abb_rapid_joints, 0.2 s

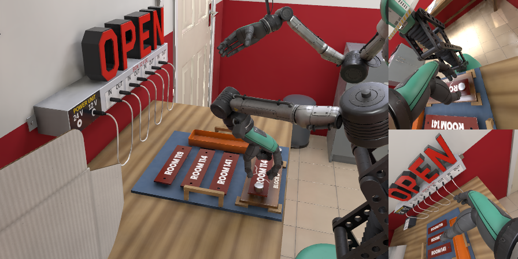R joints 19 23 1 110 48 -69 71, 557 -177 318, 29 87 -39, 86 -42 -31, 96, tips 15 -12 123, 21 106 124, 4 106 125, -13 107 122, -28 104 102. L joints 54 44 -67 78 93 -104 -131, 395 250 94, 1 0 -100, 95 31 1, 37, tips 15 -21 124, 24 -73 125, 6 -73 126, -10 -40 66, -21 -39 59. Torso joints 364. Base. Camera 360 1083 633, 23 -86 -45, -96 -26 2
T_ROB_R: MoveAbsJ [19.0,23.0,1.0,110.3,47.8,-69.5,71.4], vmax, fine, tool0;
T_ROB_R: g_MoveTo 96.0;
T_ROB_R: Set_thumb [14.9,-12.0,123.1];
T_ROB_R: Set_index [21.1,105.6,124.2];
T_ROB_R: Set_middle [3.9,106.3,125.3];
T_ROB_R: Set_ring [-12.5,106.7,121.6];
T_ROB_R: Set_little [-28.1,104.4,102.2];
T_ROB_L: MoveAbsJ [54.2,44.4,-67.2,77.8,92.9,-104.3,-130.6], vmax, fine, tool0;
T_ROB_L: g_MoveTo 37.2;
T_ROB_L: Set_thumb [15.1,-20.9,124.2];
T_ROB_L: Set_index [24.2,-73.3,125.2];
T_ROB_L: Set_middle [6.1,-72.9,125.5];
T_ROB_L: Set_ring [-9.9,-40.3,66.0];
T_ROB_L: Set_little [-21.4,-38.6,59.4];
Set_torso [364.5];
Set_base [0.0,0.0,0.0];

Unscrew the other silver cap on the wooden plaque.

T_ROB_L: MoveAbsJ [54.2,44.8,-67.2,77.4,92.7,-104.5,-131.5], vmax, fine, tool0;
T_ROB_L: g_MoveTo 37.1;
T_ROB_L: Set_thumb [15.2,-20.8,124.3];
T_ROB_L: Set_middle [6.0,-72.7,125.4];
T_ROB_L: Set_ring [-10.0,-40.8,65.4];
T_ROB_L: Set_little [-21.2,-38.6,59.5];
Set_base [0.2,0.0,0.0];
